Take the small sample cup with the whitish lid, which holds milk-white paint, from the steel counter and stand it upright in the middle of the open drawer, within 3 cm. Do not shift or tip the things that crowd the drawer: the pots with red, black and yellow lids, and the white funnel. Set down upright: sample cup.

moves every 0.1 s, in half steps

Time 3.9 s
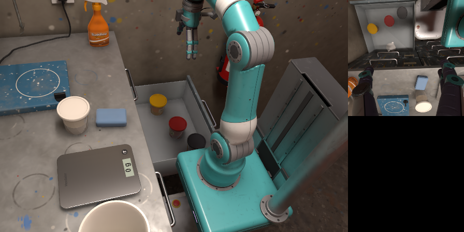C550 R527643445500600500529500404106t500437622i510562623m490562623e556600388

hold
R489504493500496500500
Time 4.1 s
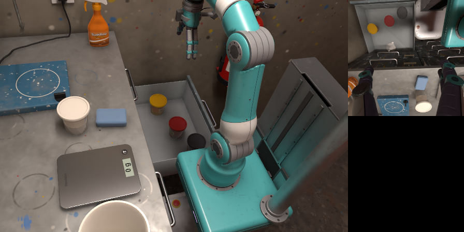C550 R527643445500600500529500404106t500437622i510562623m490562623e556600388

R473508483502488499500
R450514469503478497500
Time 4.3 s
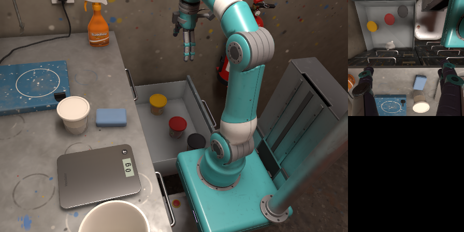C550 R523644443501600501535501406106t500437622i510562623m490562623e556600387

R429520455505470497500
R414526448505464497500
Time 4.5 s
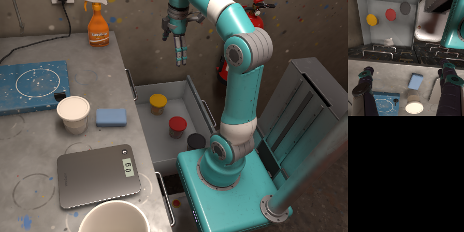C550 R515646438502600503545502411106t500437622i510562623m490562623e555600386

R409526444505462497500
R409526444505460497500
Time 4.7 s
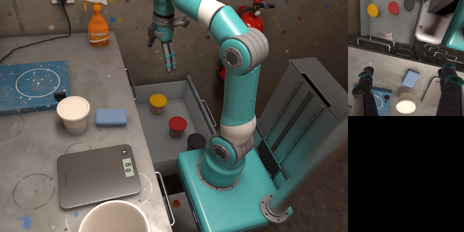C550 R505649432503600505558503418106t500437622i510562623m490562623e552600385

R409528444505460497500
R409528444505460497500
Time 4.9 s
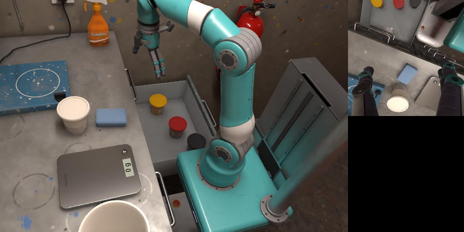C550 R496652426504600508569503428106t500437622i510562623m490562623e548601384

R409526444505460497500
R409526444505460497500
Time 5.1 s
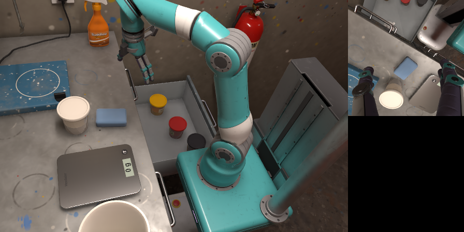C550 R486654421504599510579503438106t500437622i510562623m490562623e544602384

R409526444505462497500
R409528444505462497500
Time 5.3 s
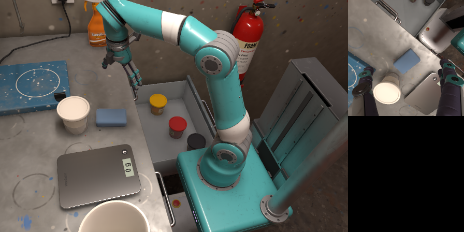C550 R477657415504599513586503450106t500437622i510562623m490562623e537604384

R409528444505460497500
R409528444505460497500
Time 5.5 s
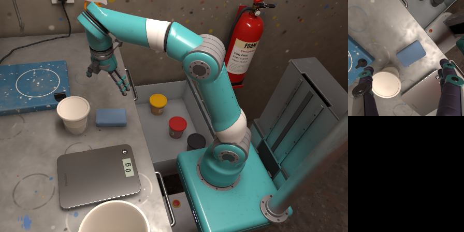C550 R470660411504599515591502460106t500437622i510562623m490562623e530607383

R409528444505460497500
R414526448505462497500
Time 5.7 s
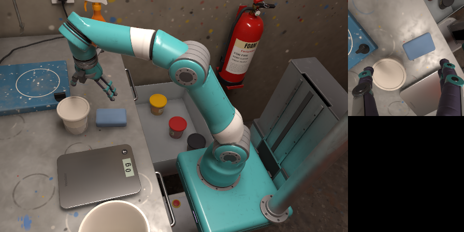C550 R458663403503598518597501476106t500437622i510562623m490562623e523611381

R419524453505466497500
R435518463502474499500
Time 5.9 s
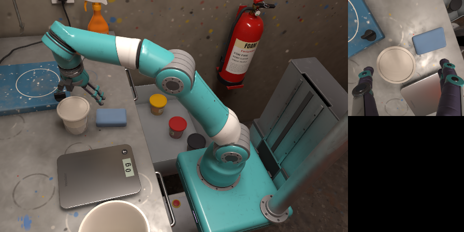C550 R450665399503598520599500488106t500437622i510562623m490562623e515617380

R455514474502480499500
R477506486502488500500
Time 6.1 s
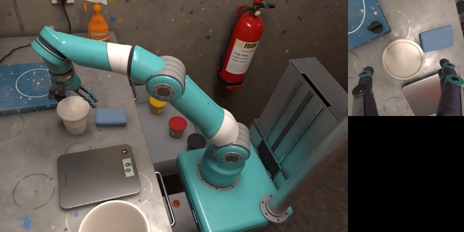C550 R446667396502598521600499494106t500437622i510562623m490562623e510621378

R491502494
hold
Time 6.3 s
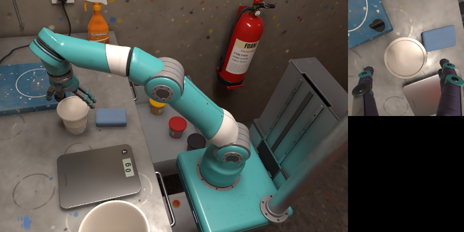C550 R446667396501598521600500495106t500437622i510562623m490562623e510622378

hold
R500502502
R501518504
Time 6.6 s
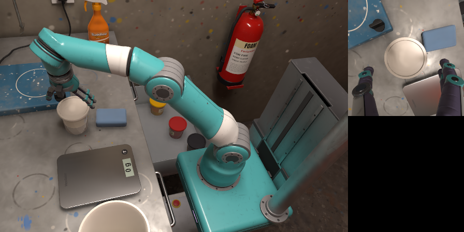C550 R446667396501598521600500495106t500437622i510562623m490562623e510622378

R500538508
R501548511
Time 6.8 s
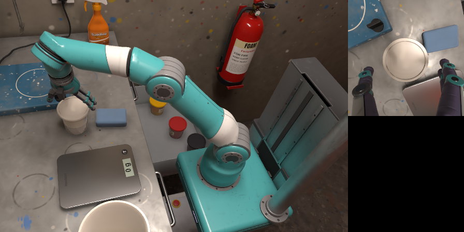C550 R446671397501598521600500495106t500437622i510562623m490562623e510621378

R502546509
R500536506
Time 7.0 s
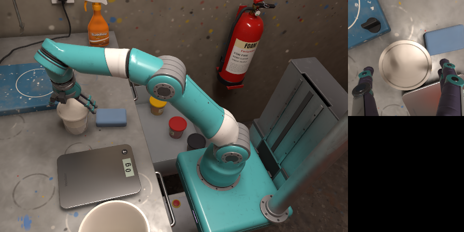C550 R446676398501598521600500495106t500437622i510562623m490562623e511621379

R501524504
R499512504
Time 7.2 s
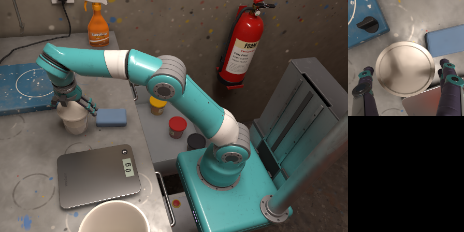C550 R446679398501598521600500495106t500437622i510562623m490562623e511621379

hold
R500500500
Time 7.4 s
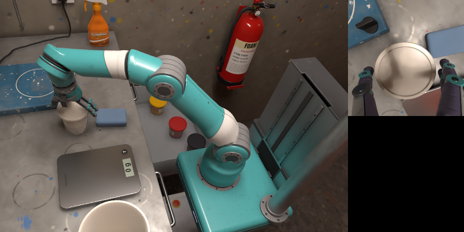C550 R446679398501598521600500495106t500437622i510562623m490562623e511621379

hold
Rt500504500i500496500m500496500
Rt500512500i500488500m500488500
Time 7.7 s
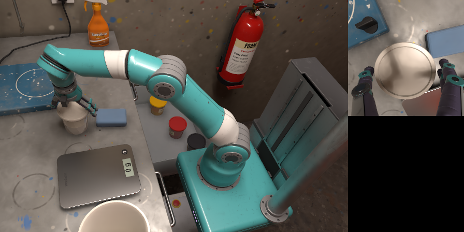C550 R446679398501598521600500495106t500439623i510560624m490560624e511621379

hold
Rt500510499i500490499m500490499
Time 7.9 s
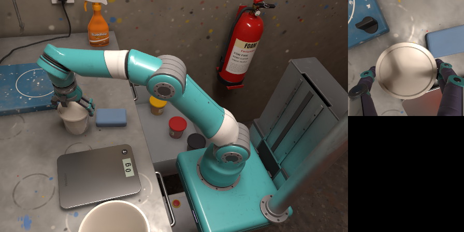C550 R446679398501598521600500495091t500446622i510552623m490552623e511621379

Rt500497500i500497500m500497500
Rt500502502i500498501m500498501
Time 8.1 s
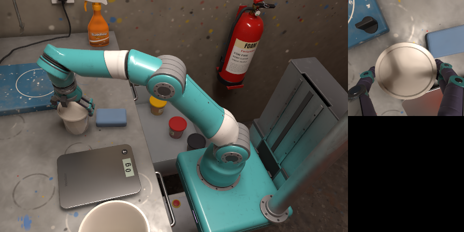C550 R446679398501598521600500495091t500446622i510551623m490551623e511621379

Rt500509503i500495502m500495502
Rt500515503i500492502m500492502
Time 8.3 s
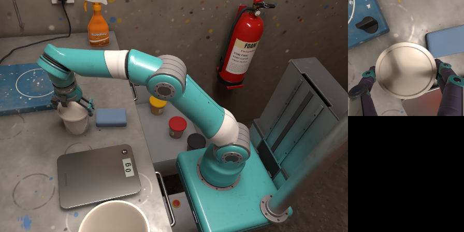C550 R446679398501598521600500495090t500446623i510551624m490551624e511621379

R500498500
R500488500t500515501i500489501m500488501
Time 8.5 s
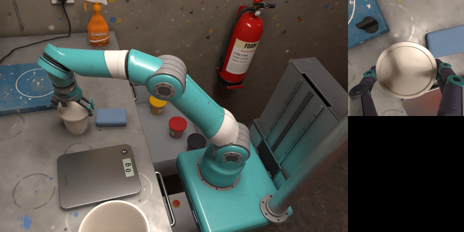C550 R446679398501598521600500495089t500447624i510551624m490551624e511621379

R500474500i500488501
R500456500
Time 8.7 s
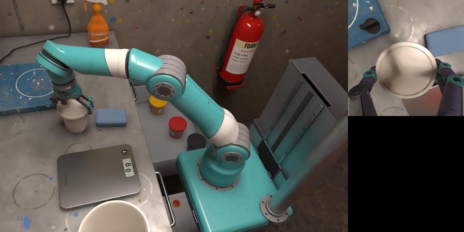C550 R446675398501598521600500495089t500447623i510550624m490550624e511621379

R500446500
R500452500
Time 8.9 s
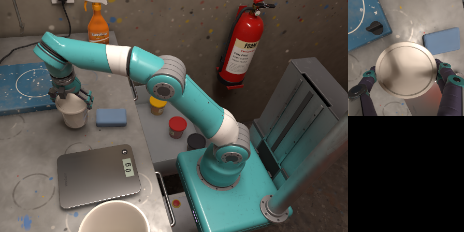C550 R446670398501598521600500495089t500447623i510550624m490550624e510621379

R500466498
R500482498
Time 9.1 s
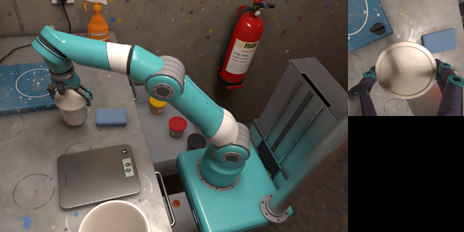C550 R446667398501598521600500495089t500447623i510550624m490550624e510622379

hold
hold
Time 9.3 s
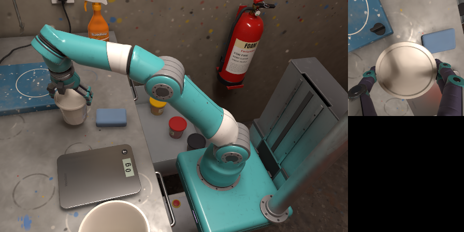C550 R446666398501598521600500495089t500447623i510550624m490550624e510622379

hold
R513498516500502500500
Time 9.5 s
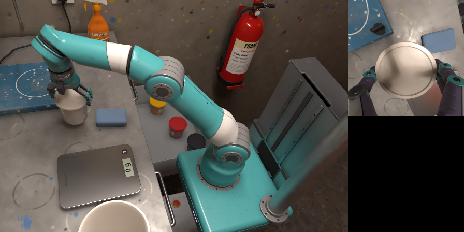C550 R446666398501598521600500495089t500447623i510550624m490550624e510622379

R528498536500504500500
R545498559500506500500
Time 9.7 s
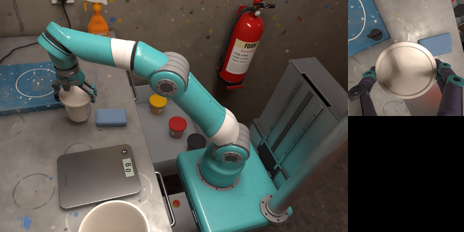C550 R450666403501598521600500493089t500447623i510550624m490550624e512620380

R558498574500508500500
R566498584500510500500
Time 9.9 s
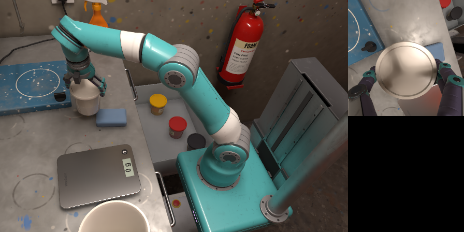C550 R456666411502598521599500490089t500447623i510550624m490550624e517616383

R568498589500510500500
R569500587500510498500
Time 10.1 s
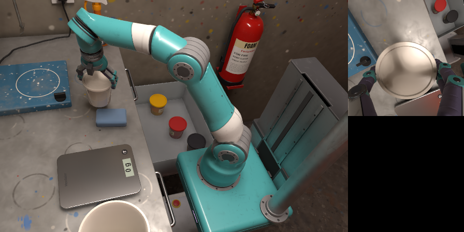C550 R463666421503598520599500486089t500447623i510550624m490550624e523612386

R567500587500508498500
R569498587500508500500
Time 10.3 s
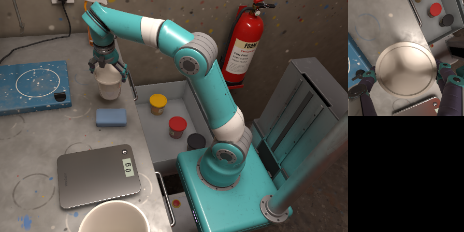C550 R470667430503598520599500483089t500447623i510550624m490550624e527610389

R569498587502510500500
R569498587502510499500
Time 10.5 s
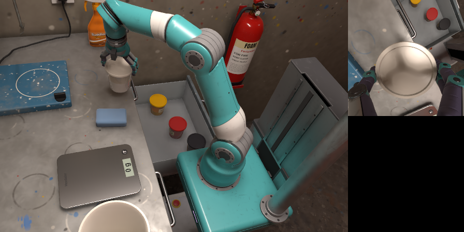C550 R478667439504598520598500480089t500447623i510550624m490550624e531609392

R567498587500510498500
R567498587500510500500
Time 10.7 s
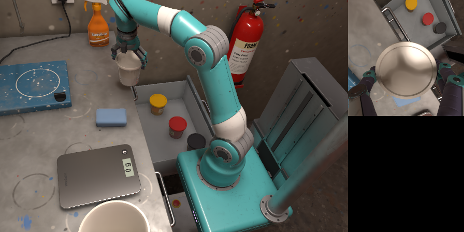C550 R485666448505598520597500476089t500447623i510550624m490550624e533609395

R567498587502510500500
R567498587502508499500
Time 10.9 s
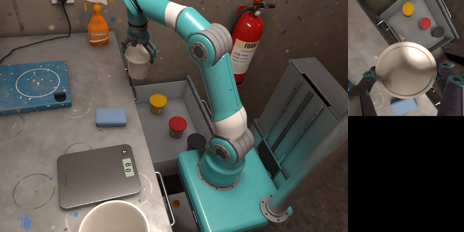C550 R492666457505598520596501473089t500447623i510550624m490550624e536609399

R567502587500508498500
R567510587500510498500
